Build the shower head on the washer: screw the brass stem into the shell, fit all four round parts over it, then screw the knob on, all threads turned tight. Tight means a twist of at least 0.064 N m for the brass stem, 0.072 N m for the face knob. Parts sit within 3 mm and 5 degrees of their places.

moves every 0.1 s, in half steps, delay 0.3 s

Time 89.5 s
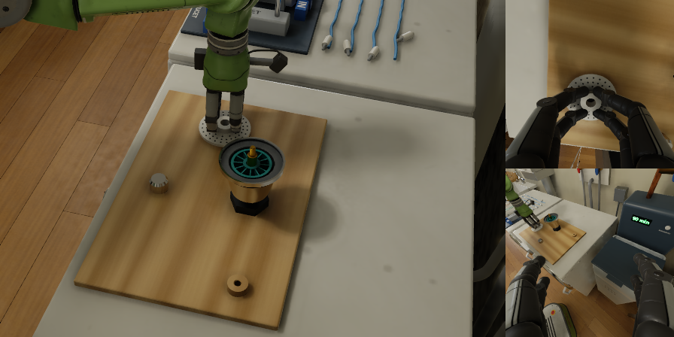C545 R447636326567562541545510411126t518426647i518574647m482574647r482426647e355646336 L502695471500600500494500400003t519511645i518491645m482491645r482512645e426626457

L503456485e503484495
L504440473e507484489
L506428466e510480487
L508420460
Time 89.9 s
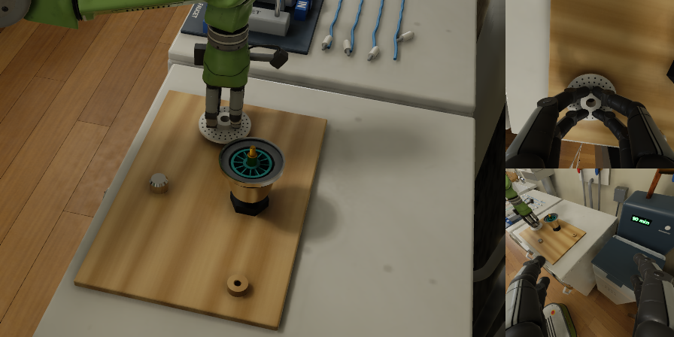C545 R447636326567562541545510411126t518426647i518574647m482574647r482426647e355646336 L502690470500600500494500400002t519510645i518492645m482492645r482512645e426625456

L510420455
L510422453e517464480
L510426450e519468479
L512440443e519472476
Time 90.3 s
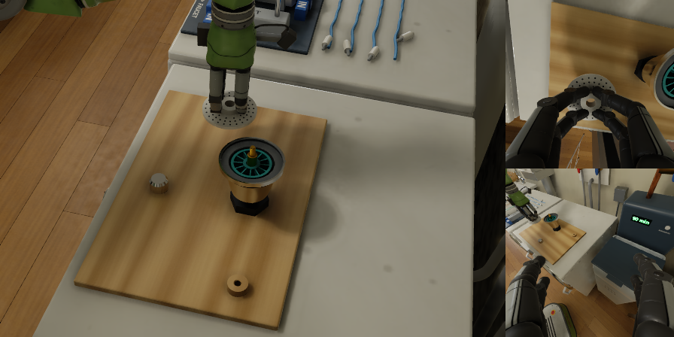C545 R447636326567561541545510411126t518426647i518574647m482574647r482426647e355646336 L504677463500600500494500400002t519510645i518492645m482492645r482512645e427621454

L513458434e519478473
L514484429e521488469
Re503498497 L517496423e523494465
L515506428
